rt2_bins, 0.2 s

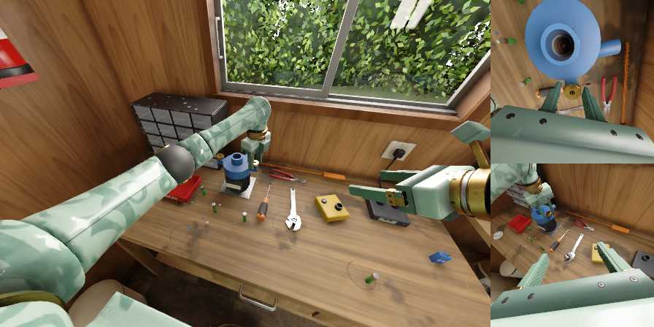R 436 -167 313, 58 52 -63, 67 -74 1, 91. L 601 129 157, -1 0 -100, 91 -41 -1, 39. Base. Head 17 41. Camera 129 25 575, 72 22 -66, 29 -96 0

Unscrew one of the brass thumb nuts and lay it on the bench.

0 128 128 128 128 128 128 44 128 128 128 127 128 37 164 128 128 128 128 128
